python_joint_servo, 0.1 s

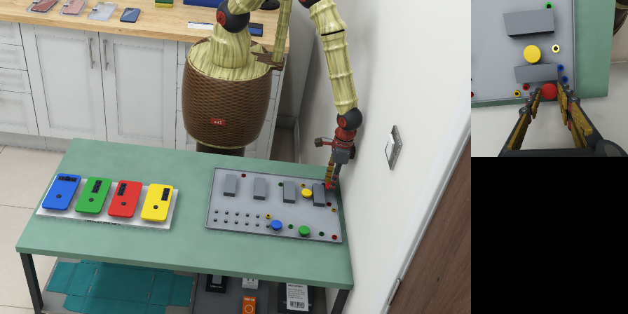R joints -48 37 32 80 0 30 -43, 437 460 54, 0 0 -100, -100 -3 0, 36. Torso joints 300. Base. Camera 1852 208 1220, -78 -6 -62, -14 99 9
arm.servo_j([-0.846, 0.650, 0.552, 1.405, 0.000, 0.525, -0.751])
arm.gripper.move(0.036)
torso.move(0.300)
base.move(0.000, 0.000, 0.000)

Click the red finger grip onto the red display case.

arm.servo_j([-0.804, 0.563, 0.551, 1.468, 0.002, 0.550, -0.758])
arm.gripper.move(0.027)
